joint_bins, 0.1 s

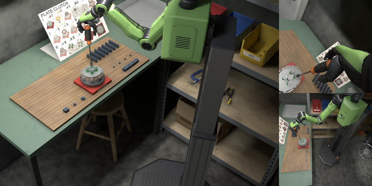R joints 23 14 110 -98 6, 553 -271 1158, -3 -16 -99, 98 -19 0, 57, tips 15 11 125, 24 82 125, 6 83 125, -10 40 66. Torso joints 928. Base. Camera -8 1325 2317, 12 -72 -69, -98 -20 4

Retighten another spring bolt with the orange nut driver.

128 128 128 128 128 135 128 132 128 128 124 128 128 124 128 128 128 128 128 128 128 128
